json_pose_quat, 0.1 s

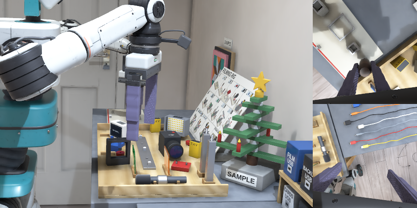R 330 -389 253, 0 0 -100, -42 -91 0, 128. L 433 405 75, 0 0 -100, 83 -56 0, 33. Base. Camera 168 -1322 535, 20 95 -24, 98 -19 5
{"right": {"position": [0.330, -0.389, 0.253], "rotation": [0.001, 0.976, -0.216, 0.000], "gripper": 0.128}, "left": {"position": [0.433, 0.405, 0.075], "rotation": [0.001, -0.884, -0.468, 0.000], "gripper": 0.033}, "base": [0.000, 0.000, 0.000]}

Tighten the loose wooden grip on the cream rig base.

{"left": {"position": [0.433, 0.404, 0.075], "rotation": [0.000, -0.967, -0.253, 0.004], "gripper": 0.021}}
